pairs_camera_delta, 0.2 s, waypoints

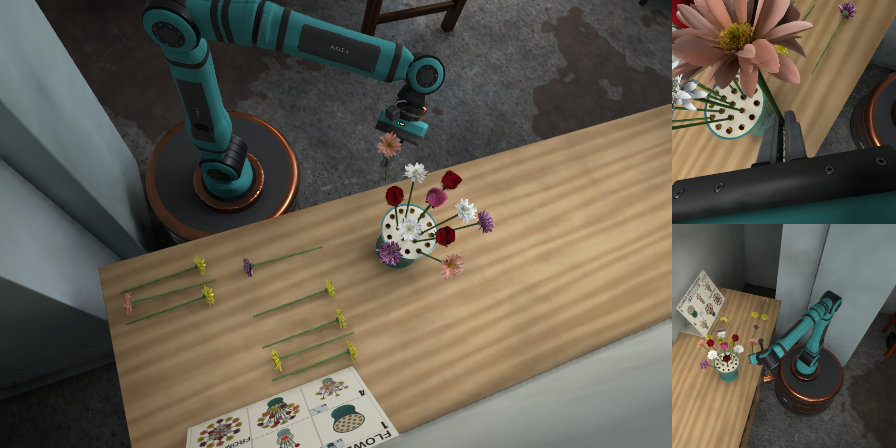R 126 -149 1067, -31 85 44, -89 -42 18, 4. Base. Camera 1968, 11 -37 -92

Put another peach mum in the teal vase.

position x=+87 y=+0 z=-15 rotation rx=-14.2 ry=-15.0 rz=+3.1 grip=+3 | base forward=+0 left=-1 turn_left=+0.0
